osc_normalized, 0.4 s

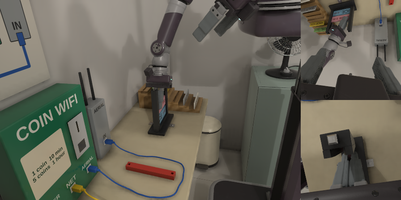R 432 177 108, 0 34 -94, 100 -1 0, 5. L 234 314 404, 61 -29 -73, 45 89 2, 94. Camera 200 915 483, 31 -86 -41, -95 -30 -7

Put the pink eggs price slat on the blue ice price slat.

[0.000, 0.001, -0.034, 0.000, 0.000, 0.000, 1.00, 0.000, -0.001, 0.000, 0.000, 0.000, 0.000, -1.00]
